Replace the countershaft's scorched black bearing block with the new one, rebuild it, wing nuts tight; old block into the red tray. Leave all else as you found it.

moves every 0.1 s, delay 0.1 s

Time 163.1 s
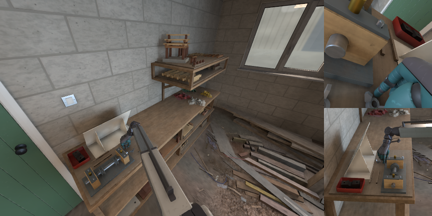C532 R414716425500600500408500461005t515531622i515568623m506536587r491531578l482532570e448660418

R500500500i500498500
Rt500504498i500496499m500500499r500500499
Rt501509496i501491498m500499496r500499496l501499497
Rt501512495i501488497m500498496
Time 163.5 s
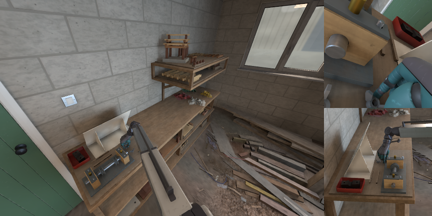C532 R414716425500600500408500461002t515534622i515565623m506536586r491531578l482532570e448660418

Rm500498496r500499496l502499496
R500494500m500498496r500499496l502500496
R500484499t501510497m500498496r500499496l502500496
R499474494m500499496r500499496l501499496
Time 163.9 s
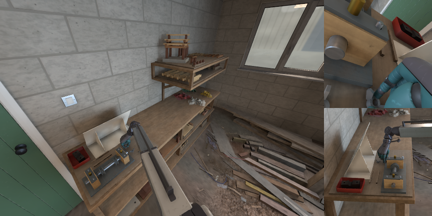C532 R414715425500600500408500461000t516535621i515564622m506534581r492530573l483531565e448660417

R497467487m500499496r500499496l501499496
R494461480m500499496r500499496l500499496
R493458475t500510496m500499496r500499496
R492460469m501499496r500499496l500500498
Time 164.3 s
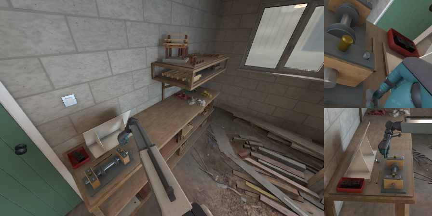C532 R412700419500600500408500461000t516535622i515564622m506533576r492529569l483530559e447648412

R490468465m501499496r500500496
R490480466
R492494473m500500497r500500497l501501499
R496504485
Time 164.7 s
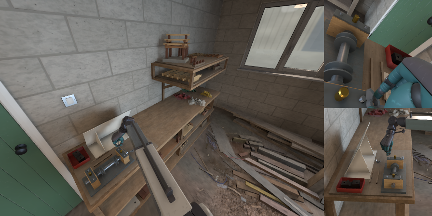C532 R408689405500600500408500461000t516535621i515564622m507532572r492528566l483530557e444636399

R498504494
hold
hold
hold
R501503502500500501500
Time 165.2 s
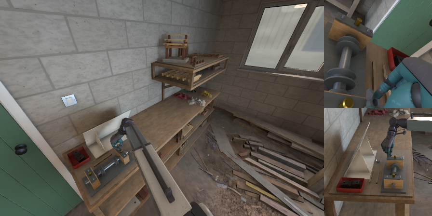C532 R408690402500600500408500461000t516535621i515564622m507532571r492528565l484531556e444637395

R502505503500501502500
R502506502500500502500
R501504501
hold
